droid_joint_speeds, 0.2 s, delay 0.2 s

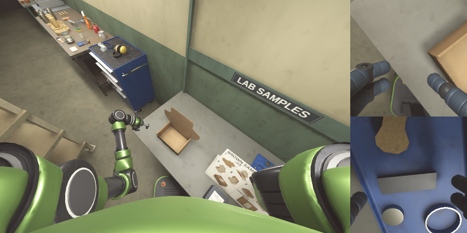R joints 81 22 51 26 -40 138, 200 -756 59, -2 2 -100, -59 80 2, 101, tips 0 -59 145, 12 58 147, -12 58 146. L joints 17 1 103 48 -103 87, 491 243 220, 15 -8 -99, 7 -99 9, 44, tips 0 31 146, 12 -30 146, -12 -30 147. Torso joints 817. Base. Head 0 58. Camera 102 -2 1008, 53 0 -85, 0 -100 0

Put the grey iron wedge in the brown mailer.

[0.01, 0.12, -0.37, 0.22, 0.23, -0.25, 0.20, 0.000, 0.000, 0.000, 0.000, 0.000, 0.000, 0.000, 0.000, 0.000, 0.00, 0.00, 0.00, 0.00, 0.00, 0.00, 0.65, 0.000, 0.000, 0.000, 0.000, 0.000, 0.000, 0.000, 0.000, 0.000, 0.000, 0.000, 0.000, 0.00, 0.00, 0.00]
